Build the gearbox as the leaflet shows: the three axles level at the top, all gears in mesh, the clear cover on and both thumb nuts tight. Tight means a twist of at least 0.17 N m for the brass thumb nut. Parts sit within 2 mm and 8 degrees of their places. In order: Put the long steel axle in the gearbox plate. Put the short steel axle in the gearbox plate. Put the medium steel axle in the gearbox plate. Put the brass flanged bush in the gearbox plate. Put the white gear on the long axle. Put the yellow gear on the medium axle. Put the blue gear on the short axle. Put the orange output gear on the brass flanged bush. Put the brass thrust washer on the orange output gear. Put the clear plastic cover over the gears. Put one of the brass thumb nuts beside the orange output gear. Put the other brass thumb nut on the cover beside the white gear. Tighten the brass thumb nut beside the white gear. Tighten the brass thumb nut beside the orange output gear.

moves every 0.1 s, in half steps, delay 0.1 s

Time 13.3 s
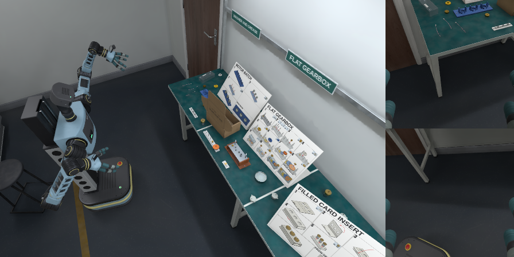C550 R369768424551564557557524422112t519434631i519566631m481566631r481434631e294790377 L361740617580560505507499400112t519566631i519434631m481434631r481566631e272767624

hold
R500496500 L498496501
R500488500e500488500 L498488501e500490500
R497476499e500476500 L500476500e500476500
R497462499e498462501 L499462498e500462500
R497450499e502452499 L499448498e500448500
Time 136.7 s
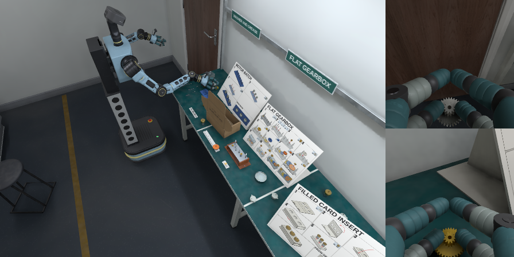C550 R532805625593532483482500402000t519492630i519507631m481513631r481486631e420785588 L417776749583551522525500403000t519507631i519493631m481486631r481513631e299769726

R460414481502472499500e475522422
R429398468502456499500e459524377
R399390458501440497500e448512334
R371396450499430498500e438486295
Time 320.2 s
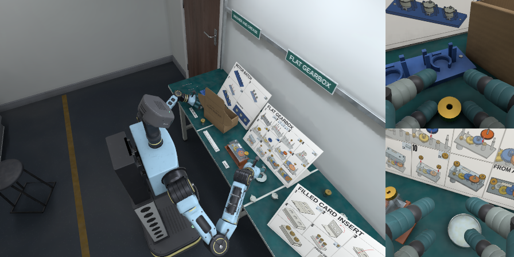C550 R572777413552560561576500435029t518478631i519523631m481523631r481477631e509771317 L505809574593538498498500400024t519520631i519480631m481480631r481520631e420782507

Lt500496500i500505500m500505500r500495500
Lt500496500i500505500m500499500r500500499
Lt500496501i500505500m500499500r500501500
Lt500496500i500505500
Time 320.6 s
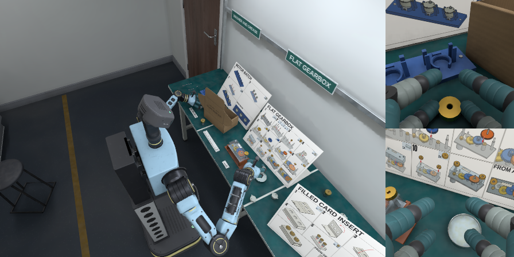C550 R572777413552560561576500435029t518478631i519523631m481523631r481477631e509771317 L505809574593538498498500400014t519516631i519486631m481482632r481518631e420782507

Lt500495500i500505500
Lt500495500i500505500
Lt500495500i500505500r500499500
Lt500495500i500505500
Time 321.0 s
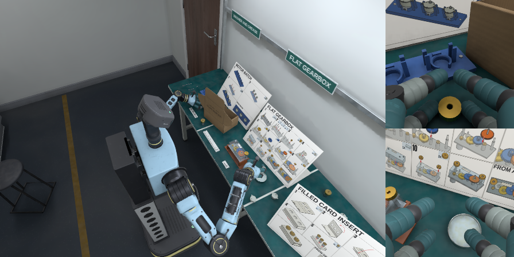C550 R572777413552560561576500435029t518478631i519523631m481523631r481477631e509771317 L505809574593538498498500400003t519510631i519491631m481481632r481519631e420782507

Lt500499499i500501499m500503499r500498499
Lt500497498i500505497m500508497r500493497
Lt500498498i500504497m500507498r500494498
Lt500496498i500507496m500509497r500491497
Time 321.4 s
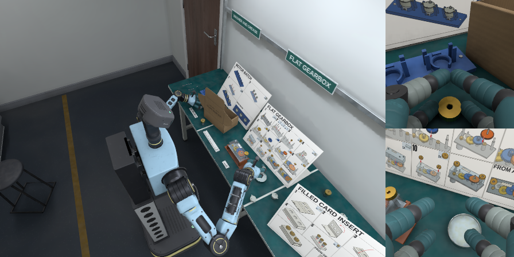C550 R572777413552560561576500435029t518478631i519523631m481523631r481477631e509771317 L505809574593538498498500400000t519507631i519494631m481482631r481518631e420782507

Lt500498500i500503499m500505499r500495499
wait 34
L499492498
L499486498
L494476500
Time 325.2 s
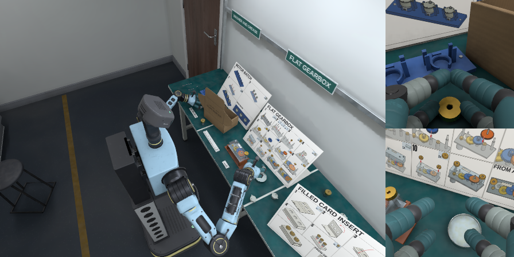C550 R572777413552560561576500435029t518478631i519523631m481523631r481477631e509771317 L505808574593538498498500400000t519507631i519494631m481482631r481518631e420782507

L484466501501500502500
L453456502500502506500
L422446499502504512500
L391436480501506516500
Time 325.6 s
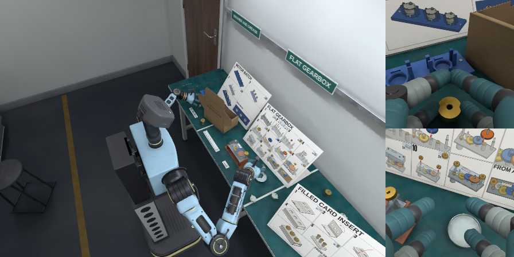C550 R572777413552560561576500435029t518478631i519523631m481523631r481477631e509771317 L502803574592539498498500400000t519507631i519494631m481482631r481518631e418781507

L377428455502508518500
L381424422501510516500
L400422395501514516500
L443432367500518513500
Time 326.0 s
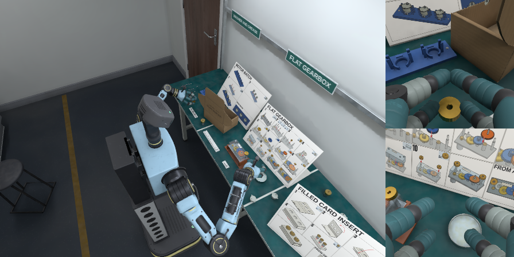C550 R572777413552560561576500435029t518478631i519523631m481523631r481477631e509771317 L484793567588548496495501400000t519507631i519494631m481482631r481518631e403780504

L485444347499522511500e441502445
L526460337500526506500e463506455
L555472334499528504500
L575480338499530504500
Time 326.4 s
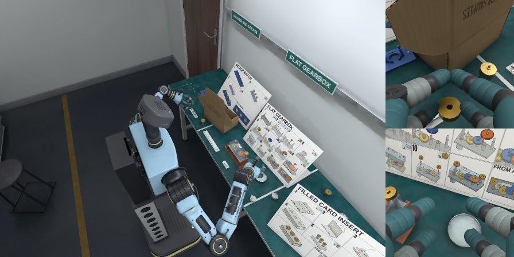C550 R572777413552560561576500435029t518478631i519523631m481523631r481477631e509771317 L482784545584553487485501401000t519507631i519494631m481482631r481518631e392780495

L589486344499532503500
L599488349499530503500
L604490352498526501500
L607490353499514498500
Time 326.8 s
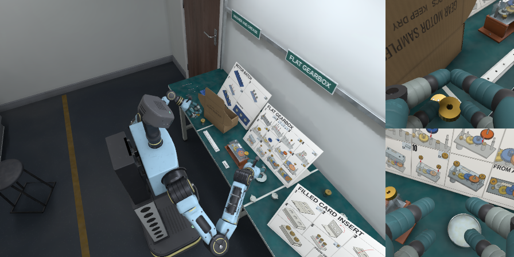C550 R572777413552560561576500435029t518478631i519523631m481523631r481477631e509771317 L496783521580555475470500405000t519507631i519494631m481482631r481518631e393781494

L606492351499502496500
L606492351498490494500
L606492351497478490500e574542468
L611490354496468487500e591556438
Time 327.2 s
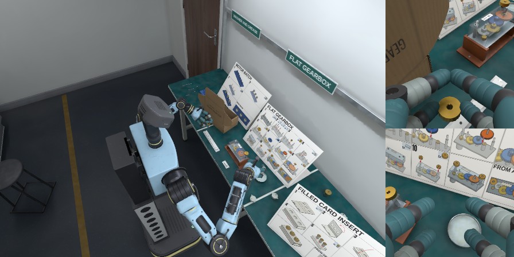C550 R572777413552560561576500435029t518478631i519523631m481523631r481477631e509771317 L515782496580554476471500404000t519507631i519494631m481482631r481518631e403785496

L617488360497458484500
L629488378498446480500
L638488398499436477500
L631490423501434477500
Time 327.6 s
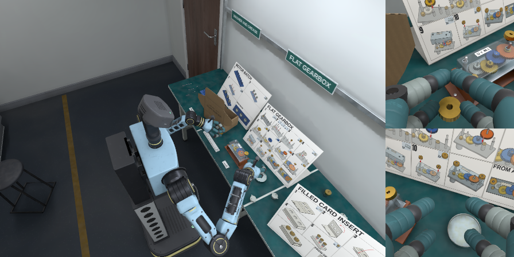C550 R572777413552560561576500435029t518478631i519523631m481523631r481477631e509771317 L535782478588547497497500400000t519507631i519494631m481482631r481518631e421795479

L614494443502440479500
L582500462503454482500
L551508476502470487500
L525508486
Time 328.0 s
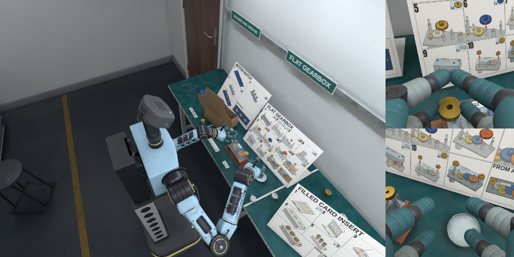C550 R572777413552560561576500435029t518478631i519523631m481523631r481477631e509771317 L550782473589540521523500403000t519507631i519494631m481482631r481518631e432796462

L510506493
hold
L500500500
hold
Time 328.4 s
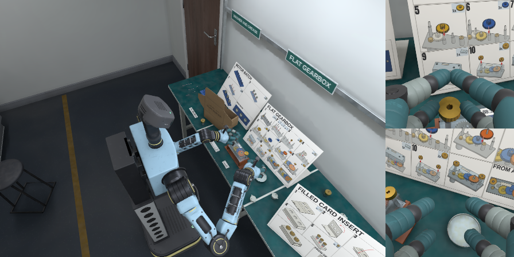C550 R572777413552560561576500435029t518478631i519523631m481523631r481477631e509771317 L552783471589538525527500404000t519507631i519494631m481482631r481518631e434795457

hold
hold
hold
L497500503
hold
hold
L497498503
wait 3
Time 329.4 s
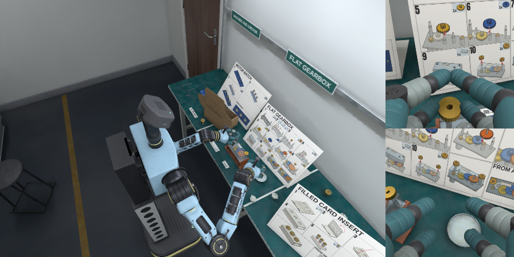C550 R572777413552560561576500435029t518478631i519523631m481523631r481477631e509771317 L552783472589537525527500404000t519507631i519494631m481482631r481518631e433795457

L496504501
L498508501
L498512501
L498512501
hold
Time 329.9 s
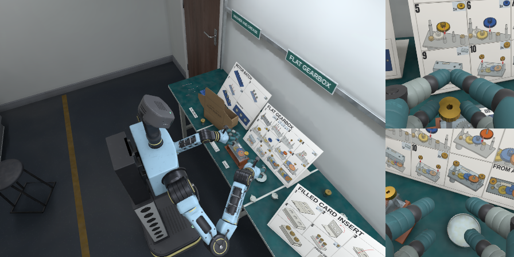C550 R572777413552560561576500435029t518478631i519523631m481523631r481477631e509771317 L552784472589537525527500404000t519507631i519494631m481482631r481518631e433795457

hold
hold
hold
L496504501
L496506501
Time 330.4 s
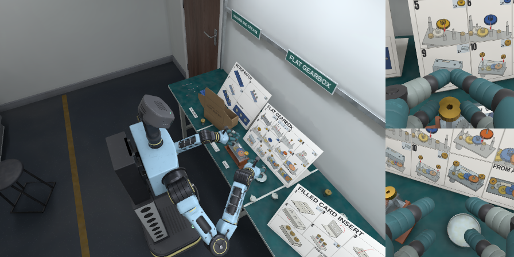C550 R572777413552560561576500435029t518478631i519523631m481523631r481477631e509771317 L552786472589537525527500404000t519507631i519494631m481482631r481518631e433795457

L496506501
L498504501
hold
hold
